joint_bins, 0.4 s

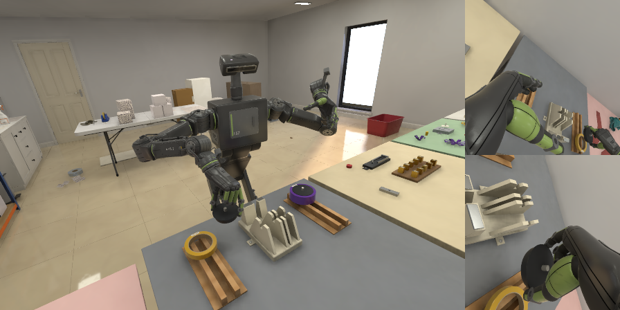R joints 77 60 -68 99 73 -62 -11, 566 -289 149, 24 -23 -94, 72 69 1, 53, tips 16 -1 125, 15 89 126, 6 45 63, -10 42 56, -22 42 51. L joints 46 54 -1 135 76 -87 123, 420 185 348, 34 -90 -29, -81 -43 39, 96, tips 15 12 123, 21 -106 124, 4 -106 125, -13 -107 122, -28 -104 102. Torso joints 402. Base. Camera 1112 -463 580, -86 33 -39, 38 92 -7

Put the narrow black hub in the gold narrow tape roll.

113 157 122 119 133 154 117 100 128 128 128 128 128 128 128 128 128 128 128 128 128 128 128 127 128 128 128 128 128 128 255 128 128 128 128 128 128 128 128 128 128 128 128 128 128 128 129 128 128 128
